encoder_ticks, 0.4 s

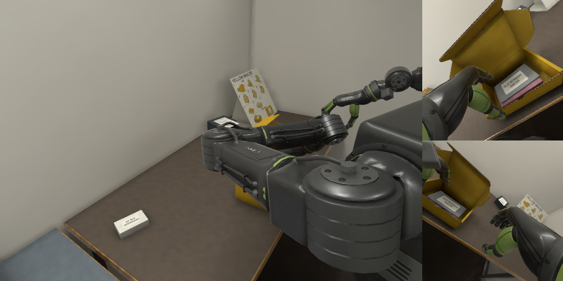R joints 51 94 -52 123 91 -39 1, 424 -326 1014, 18 10 -98, 85 48 20, 55, tips 15 12 124, 21 81 125, 3 82 126, -13 82 121, -27 84 109. L joints 78 -1 -93 105 40 -114 119, 409 -67 926, 11 3 -99, -93 -34 -11, 91, tips 15 7 125, 21 -97 127, 4 -101 125, -13 -100 122, -27 -99 105. Torso joints 423. Base. Camera -73 454 1396, 78 -43 -46, -50 -86 -4
2629,3115,1458,3450,3082,1599,2059,55,15,12,124,21,81,125,3,82,126,-13,82,121,-27,84,109,2932,2038,985,3247,2501,752,3398,91,15,7,125,21,-97,127,4,-101,125,-13,-100,122,-27,-99,105,423,0,0,2048

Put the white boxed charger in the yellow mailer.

2630,3114,1459,3449,3082,1598,2059,55,15,11,124,21,81,125,3,82,126,-13,82,121,-27,84,109,3018,2135,920,3426,2702,742,3644,91,15,8,125,21,-101,125,4,-101,125,-13,-101,122,-28,-100,104,423,0,0,2048
